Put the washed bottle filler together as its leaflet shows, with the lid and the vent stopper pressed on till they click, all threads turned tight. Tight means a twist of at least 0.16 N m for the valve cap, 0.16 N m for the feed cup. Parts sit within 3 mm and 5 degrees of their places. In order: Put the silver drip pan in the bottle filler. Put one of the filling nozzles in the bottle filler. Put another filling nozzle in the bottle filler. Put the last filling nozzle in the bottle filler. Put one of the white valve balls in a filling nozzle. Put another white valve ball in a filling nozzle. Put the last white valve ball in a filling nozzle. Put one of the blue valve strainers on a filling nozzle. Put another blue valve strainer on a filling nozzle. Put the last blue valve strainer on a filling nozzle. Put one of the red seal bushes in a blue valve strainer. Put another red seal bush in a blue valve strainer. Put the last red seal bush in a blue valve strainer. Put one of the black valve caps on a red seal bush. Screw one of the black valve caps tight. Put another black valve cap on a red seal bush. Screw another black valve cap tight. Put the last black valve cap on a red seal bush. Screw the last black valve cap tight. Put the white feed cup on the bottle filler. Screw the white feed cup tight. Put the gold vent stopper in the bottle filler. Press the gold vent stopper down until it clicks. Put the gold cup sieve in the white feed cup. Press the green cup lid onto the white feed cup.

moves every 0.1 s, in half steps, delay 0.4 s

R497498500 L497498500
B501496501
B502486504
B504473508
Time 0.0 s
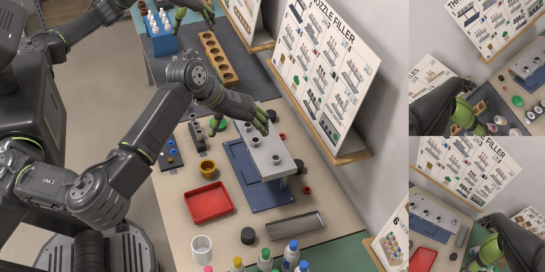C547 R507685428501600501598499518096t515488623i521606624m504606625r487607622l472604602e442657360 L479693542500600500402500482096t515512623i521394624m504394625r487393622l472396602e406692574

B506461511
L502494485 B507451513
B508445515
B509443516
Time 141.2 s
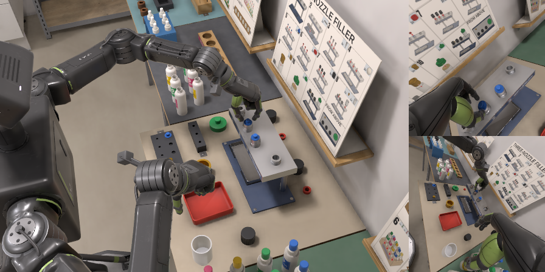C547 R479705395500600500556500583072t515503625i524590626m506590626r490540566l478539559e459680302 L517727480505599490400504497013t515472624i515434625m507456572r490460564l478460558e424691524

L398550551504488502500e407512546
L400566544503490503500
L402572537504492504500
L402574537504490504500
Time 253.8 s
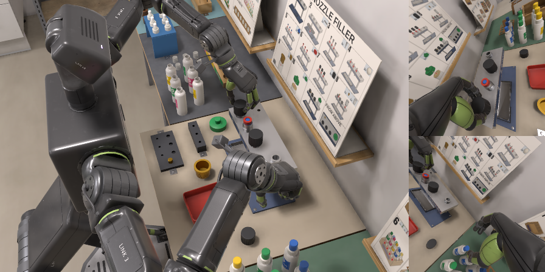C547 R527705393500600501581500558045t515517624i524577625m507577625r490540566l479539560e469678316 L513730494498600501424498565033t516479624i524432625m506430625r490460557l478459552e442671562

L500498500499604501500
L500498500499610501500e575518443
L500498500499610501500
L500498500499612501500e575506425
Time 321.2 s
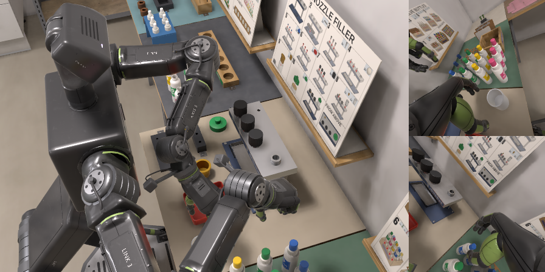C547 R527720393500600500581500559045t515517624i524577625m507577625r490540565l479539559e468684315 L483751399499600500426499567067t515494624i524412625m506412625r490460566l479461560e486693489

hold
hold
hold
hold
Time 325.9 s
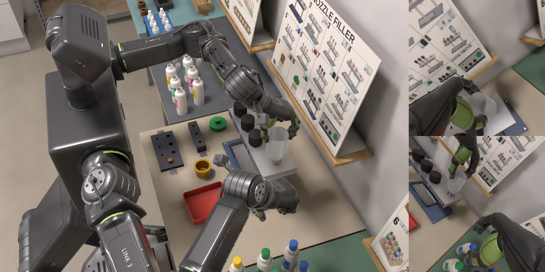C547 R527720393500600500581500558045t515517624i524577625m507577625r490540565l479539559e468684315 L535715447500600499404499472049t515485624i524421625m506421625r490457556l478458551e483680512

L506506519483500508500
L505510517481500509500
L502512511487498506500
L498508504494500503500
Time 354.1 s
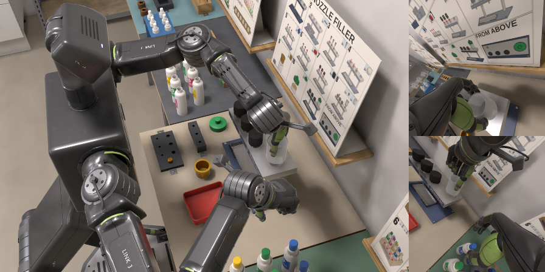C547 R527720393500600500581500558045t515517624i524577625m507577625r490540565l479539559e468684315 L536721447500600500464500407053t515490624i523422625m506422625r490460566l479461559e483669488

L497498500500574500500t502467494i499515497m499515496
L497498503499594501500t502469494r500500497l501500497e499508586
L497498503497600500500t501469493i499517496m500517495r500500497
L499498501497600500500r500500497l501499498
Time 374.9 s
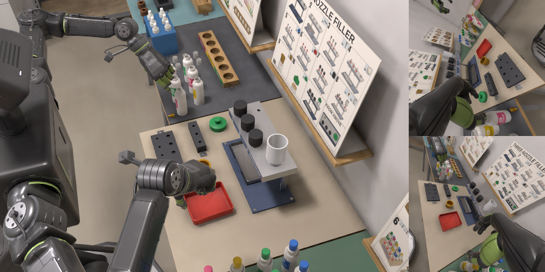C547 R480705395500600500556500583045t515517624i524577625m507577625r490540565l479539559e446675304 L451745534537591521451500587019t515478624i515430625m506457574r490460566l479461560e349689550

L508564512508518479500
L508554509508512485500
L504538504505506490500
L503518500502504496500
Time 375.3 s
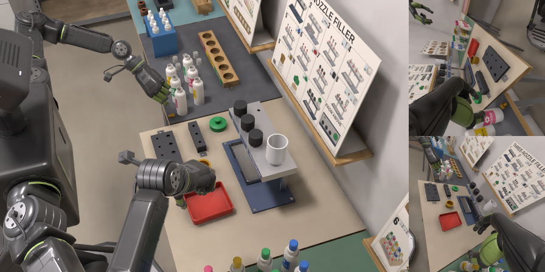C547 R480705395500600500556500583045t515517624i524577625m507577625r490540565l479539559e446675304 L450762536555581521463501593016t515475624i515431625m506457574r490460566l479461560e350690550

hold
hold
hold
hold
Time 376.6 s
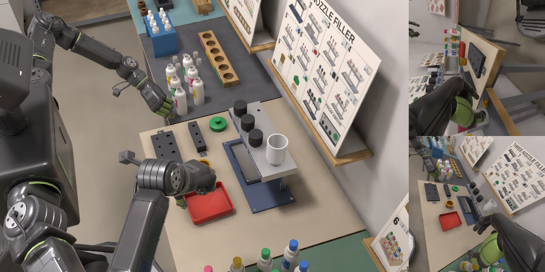C547 R480705395500600500556500583045t515517624i524577625m507577625r490540565l479539559e446675304 L453778538565574517474500597017t515476625i515431625m506457574r490460566l479461560e360694552

Lt500493500i500505500
hold
L500500500t500494500i500506500
Lt500495500i501506500
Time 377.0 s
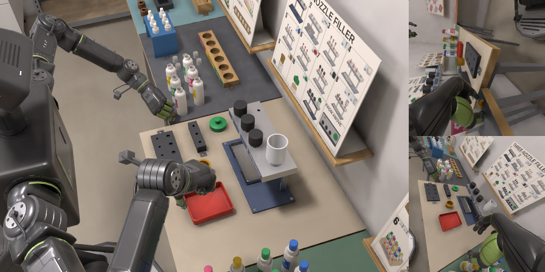C547 R480705395500600500556500583045t515517624i524577625m507577625r490540565l479539559e446675304 L453780538565574517474500597017t515476625i515431625m506457574r490460566l479461560e360695552

Lt500495500i501506500
Lt500495500i501506500
Lt500498499i500503499
L499498499t501493497i501507497m500500499r500500499l500500499
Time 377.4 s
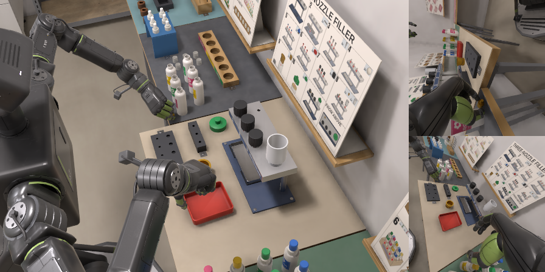C547 R480705395500600500556500583045t515517624i524577625m507577625r490540565l479539559e446675304 L453780538565574517474500597006t515468625i515438626m506457574r490460566l479461560e360695552

Lt501489496i501511496m500500497r500500497l501500497
Lt501487496i502511496
Lm500500497r500500497l501500497
Lm500500497r500500497l501500497
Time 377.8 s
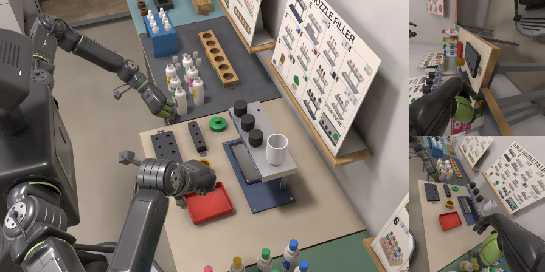C547 R480705395500600500556500583045t515517624i524577625m507577625r490540565l479539559e446675304 L453780538565574517474500597004t515467625i516440626m506457574r490460566l479461560e360695552

Lm500500497r500500497
Lm500500497r500500497l500500498
hold
Lm500500497r500499497l500500498
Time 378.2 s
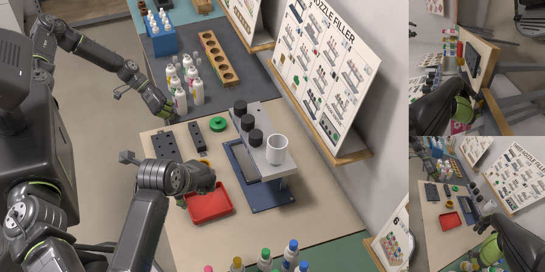C547 R480705395500600500556500583045t515517624i524577625m507577625r490540565l479539559e446675304 L453780538565574517474500597002t515466624i516441625m506457570r490460562l479461556e360695552

hold
Lt501491498i501508498
Lt500497499i500503499m500500501r500500501l500500501
Lt500501500i500499500m500500502
Lt500503500i500497500r500501501
Lt500504500i500496500
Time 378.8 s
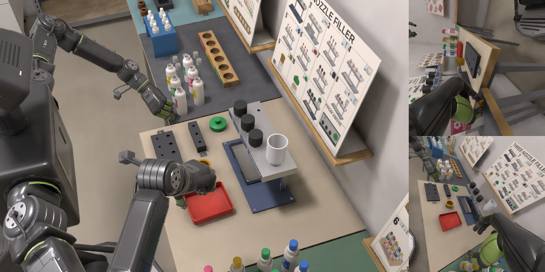C547 R480705395500600500556500583045t515517624i524577625m507577625r490540565l479539559e446675304 L453780538565574517474500597003t515466624i516441625m506456566r491459558l479461553e360695552

hold
Lm500500502r500500502l500500502
Li499499500m500501503r500500503
Lm500501504r500500503
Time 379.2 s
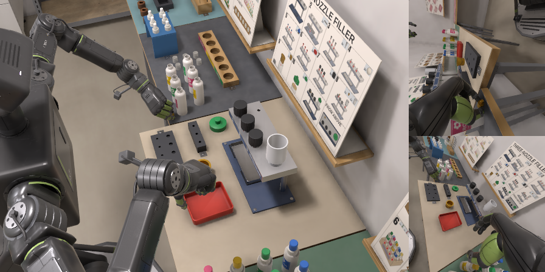C547 R480705395500600500556500583045t515517624i524577625m507577625r490540565l479539559e446675304 L453780538565574517474500597006t515468625i516438625m506456567r491460559l479461554e360695552

L499498499l500500502
L499500499t500494500i500505500m500499504r499500504l500500504
Lt500495500
L497500500t500495500i501506500
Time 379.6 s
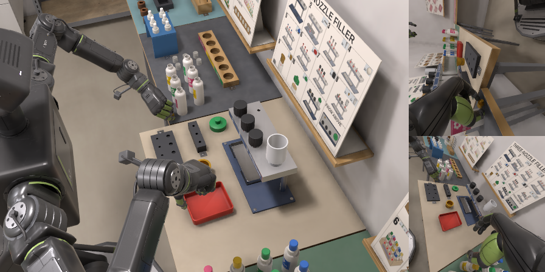C547 R480705395500600500556500583045t515517624i524577625m507577625r490540565l479539559e446675304 L453780538565574517474500597010t515471624i516435625m506457570r491460562l479461555e360695552

L499498499t500499500i500502500
Lt501495498i501505498m500500499
Lt501490497i501510497m500500497r500499498l501500497
Lt501488496i502511496r500500497
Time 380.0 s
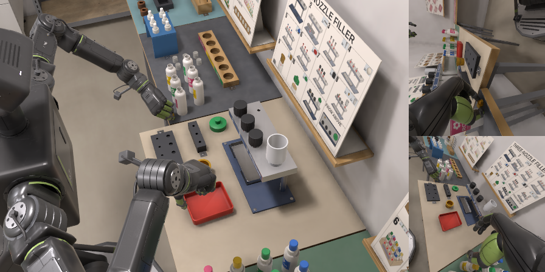C547 R480705395500600500556500583045t515517624i524577625m507577625r490540565l479539559e446675304 L453781538565574517474500597005t515467625i515439626m507457574r490460565l478461559e360696552

Lm500500497
Lt501488496i502511496m500500497r500500497l501499498
Lm500500497r500500497l501499498
Lt501489497m500500497l500500498
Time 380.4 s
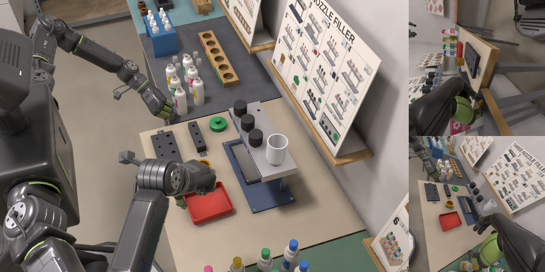C547 R480705395500600500556500583045t515517624i524577625m507577625r490540565l479539559e446675304 L453781538565574517474500597003t515466624i516440625m507456572r490460564l479461558e360696552

Lm500500497r500499497l500500498
hold
L499496499m500500497r500499497l500499498
L497486497
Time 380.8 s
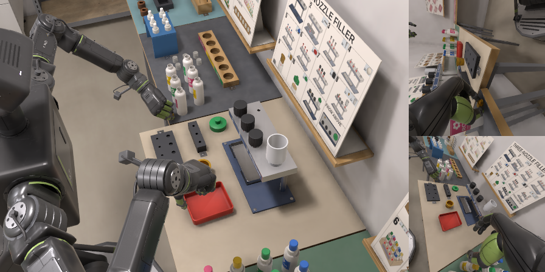C547 R480705395500600500556500583045t515517624i524577625m507577625r490540565l479539559e446675304 L453781538565574517474500597003t515466624i516440625m507456568r490460561l479460555e360696551

L495474494m500500497r500499498l500499498
L493466493
L493464493
L496476496m500499499r500498499
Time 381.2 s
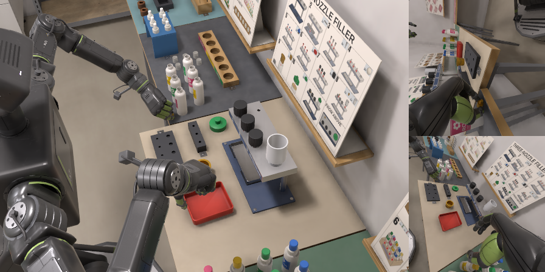C547 R480705395500600500556500583045t515517624i524577625m507577625r490540565l479539559e446675304 L453780537565574517474500597003t515466624i516440625m507456565r490459557l478459552e359695551

hold
hold
L501498499
L500498497500502500500
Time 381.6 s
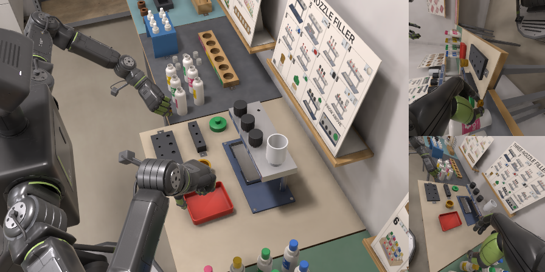C547 R480705395500600500556500583045t515517624i524577625m507577625r490540565l479539559e446675304 L451774536565574518474500597003t515466624i516440625m507456563r490458556l478459551e355692551

L499496490500510500500
L500494482500518500500
L499490472500530500500
L498486462500540500500
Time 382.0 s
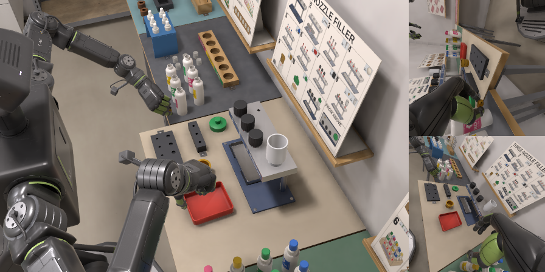C547 R480705395500600500556500583045t515517624i524577625m507577625r490540565l479539559e446675304 L452774536565574517475500597003t515466624i516440625m507455563r490457556l478459551e356693551

L498484456500546500500
L498484453499550501500
L500486452499552501500
L500490452500550500500
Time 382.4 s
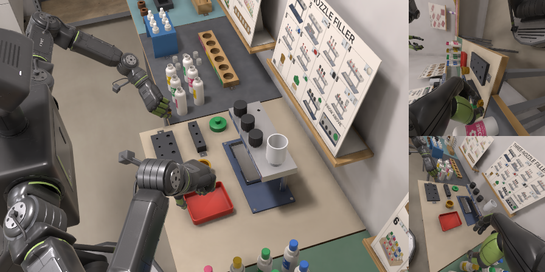C547 R480705395500600500556500583045t515517624i524577625m507577625r490540565l479539559e446675304 L451772530567574503496500600003t515466624i516440625m507455563r490457556l478459551e358694551

L500494452500550500500
L500496449500550500500
L501498451501550501500e562512498
L501498451501550501500
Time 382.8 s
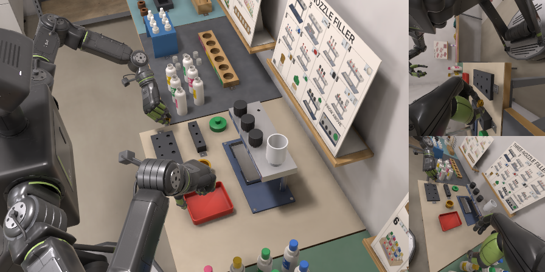C547 R480705395500600500556500583045t515517624i524577625m507577625r490540565l479539559e446675304 L451769519564574478533500595003t515466624i516440625m507455563r490457556l478459551e366696552

L501500451499550501500
L501504451499548501500
L502512460500540500500
L502520472500528500500
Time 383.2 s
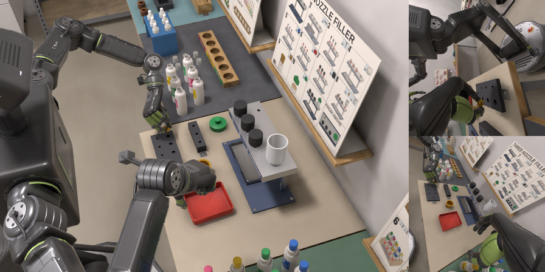C547 R480705395500600500556500583045t515517624i524577625m507577625r490540565l479539559e446675304 L451769508551575457565499576003t515466624i516440625m507455563r490457556l478459551e378699552

L498514483500516500500
hold
L497498500
hold
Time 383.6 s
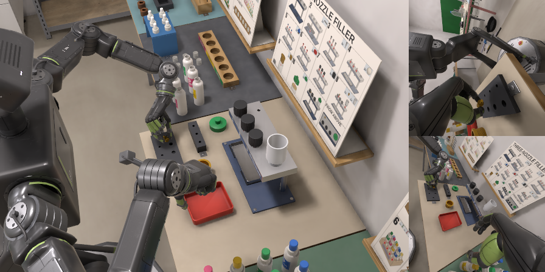C547 R480705395500600500556500583045t515517624i524577625m507577625r490540565l479539559e446675304 L451772499535574443585500553003t515466624i516440625m507455563r490457556l478459551e390704549

hold
hold
L499506499
L496516498
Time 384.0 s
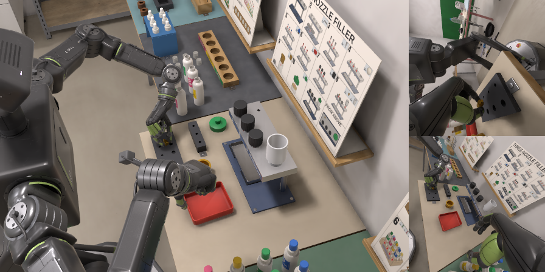C547 R480705395500600500556500583045t515517624i524577625m507577625r490540565l479539559e446675304 L451773498534574443586500551003t515466624i516440625m507455563r490457556l478459551e391704548

L496518498
L497516500
L497510500
L497508500
Le496512498
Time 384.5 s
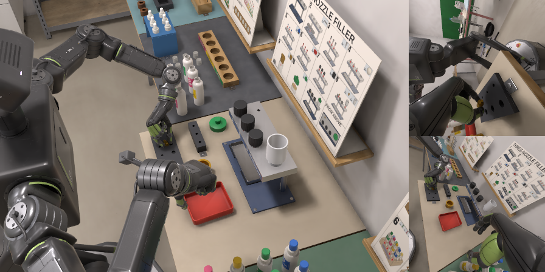C547 R480705395500600500556500583045t515517624i524577625m507577625r490540565l479539559e446675304 L451775498534574443586500551003t515466624i516440625m507455563r490457556l478459551e392705548

L499502499
hold
hold
Lt502488497l500499500
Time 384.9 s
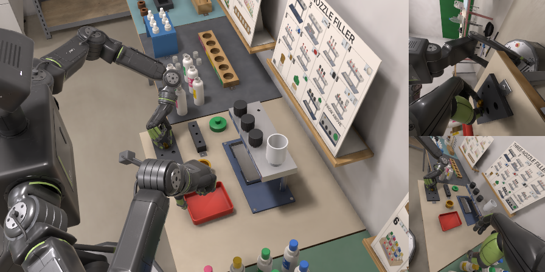C547 R480705395500600500556500583045t515517624i524577625m507577625r490540565l479539559e446675304 L450778498534574443586500551003t515466624i516440625m507455563r490457556l478459551e392707548

hold
Lt502491498i501508498
Lt500497499i500503499l500501500
Lt500501500i500499500
Lt500503500i500497500
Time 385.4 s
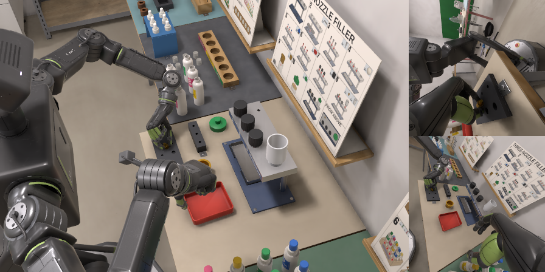C547 R480705395500600500556500583045t515517624i524577625m507577625r490540565l479539559e446675304 L450778498534574443586500551003t515466624i516440625m507455563r490457556l478458551e391708548

L499498499t500504500i500496500
hold
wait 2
Li500499500
hold
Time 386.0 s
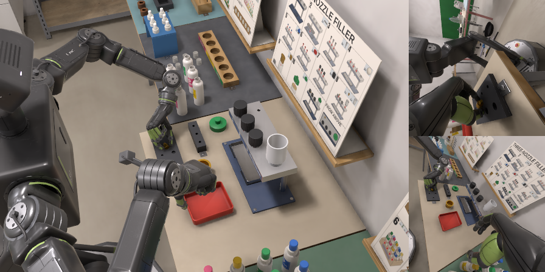C547 R480705395500600500556500583045t515517624i524577625m507577625r490540565l479539559e446675304 L450778498534575443586500551009t514470625i516437625m507455563r490457556l478459551e391708548

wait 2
L499484499t501504500i500496500m500501505r500501502l501500501
L499470499m500502507r500502506l501502505
L499462499500496500500m499501508r500502504l501501504
L499462499501490499500m499500506r500502506l501502504
L496468493503470497500t500501500m500500504r500501505l501500504
